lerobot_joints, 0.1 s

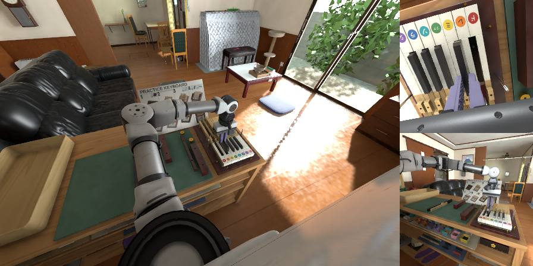R joints -10 98 99 98 81 80 95, 647 -322 109, -4 0 -100, 1 100 0, 10. Torso joints 627. Base. Camera 245 -29 660, 65 -25 -72, -37 -93 0
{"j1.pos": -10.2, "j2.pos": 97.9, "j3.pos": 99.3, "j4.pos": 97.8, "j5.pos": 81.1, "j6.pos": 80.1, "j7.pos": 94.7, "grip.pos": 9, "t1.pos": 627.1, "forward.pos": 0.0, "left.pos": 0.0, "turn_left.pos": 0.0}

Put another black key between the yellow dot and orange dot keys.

{"j1.pos": -9.9, "j2.pos": 96.1, "j3.pos": 98.6, "j4.pos": 94.3, "j5.pos": 77.5, "j6.pos": 81.5, "j7.pos": 97.3, "grip.pos": 0, "t1.pos": 627.2, "forward.pos": -0.1, "left.pos": 0.0, "turn_left.pos": 0.0}
